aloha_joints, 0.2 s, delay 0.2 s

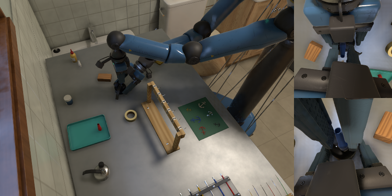R joints -34 44 50 1 -39 -1, 727 222 19, 67 47 -58, 57 -82 0, 68. L joints 0 60 47 0 -107 -160, 726 217 79, 0 0 -100, -34 94 0, 24. Torso joints 614. Base. Camera 602 886 831, 0 -59 -81, -100 -2 2
[0.001, 1.039, 0.827, -0.001, -1.864, -2.794, 0.25, -0.592, 0.773, 0.866, 0.017, -0.681, -0.017, 0.72, 0.614, 0.000, 0.000, 0.000]

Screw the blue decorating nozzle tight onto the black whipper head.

[0.000, 1.053, 0.855, -0.002, -1.906, -2.794, 0.25, -0.593, 0.698, 1.023, 0.015, -0.763, -0.014, 0.80, 0.614, 0.000, 0.000, 0.000]
